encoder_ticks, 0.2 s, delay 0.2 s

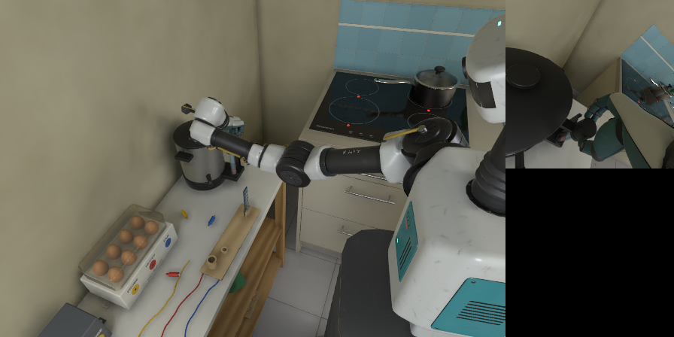R joints 52 20 46 -25 -97 84, 544 -524 216, 0 0 -100, -23 -97 0, 35, tips 16 24 124, 24 73 125, 6 74 125, -11 43 56, -22 42 51. Torso joints 437. Base. Camera 218 337 945, 20 -70 -69, -97 -22 -6
2634,2271,2575,1764,945,3008,35,16,24,124,24,73,125,6,74,125,-11,43,56,-22,42,51,437,0,0,2048

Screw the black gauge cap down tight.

2446,2364,2892,2006,1070,2578,40,16,20,124,23,74,125,6,75,125,-11,42,60,-21,40,56,437,0,0,2048
